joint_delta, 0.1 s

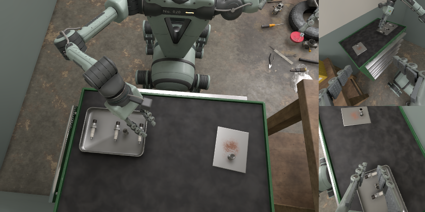R joints 104 28 -64 72 -82 98 -9, 643 -75 1060, 24 38 -89, 85 -52 0, 32. L joints 33 110 32 110 -43 86 8, 344 281 1219, 64 -44 -63, -56 -83 1, 116. Torso joints 240. Camera 813 -11 1708, -35 -4 -94, -9 100 -1

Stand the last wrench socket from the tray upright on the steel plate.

R491545513492522532408500 L500501500500500500500500
